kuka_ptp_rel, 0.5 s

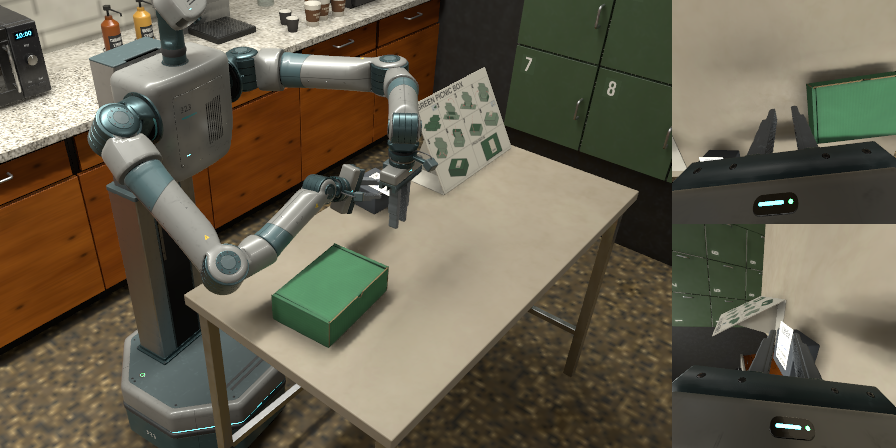R joints 55 9 -76 105 45 -39 -77, 516 285 120, 17 90 -40, -7 -39 -92, 30. L joints 94 24 -90 84 93 -92 -122, 676 109 175, 0 0 -100, -3 -100 0, 28. Torso joints 722. Base. Camera 1327 -1172 1155, -45 69 -57, 83 55 1

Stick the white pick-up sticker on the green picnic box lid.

R: PTP_REL {A1 -5.50, A2 -2.35, A3 -1.90, A4 -8.77, A5 -1.88, A6 16.12, A7 -5.27}
R: GRIP(27.0)
L: PTP_REL {A1 -0.03, A2 -0.02, A3 -0.01, A4 -0.07, A5 -0.01, A6 0.01, A7 -0.05}
